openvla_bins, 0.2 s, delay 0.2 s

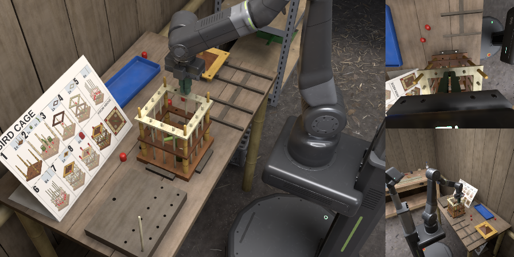R -22 -120 1312, 1 65 76, 89 34 -30, 6. Base. Camera 1081, 0 -67 -75

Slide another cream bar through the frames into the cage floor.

128 129 129 128 128 128 0 128 128 128
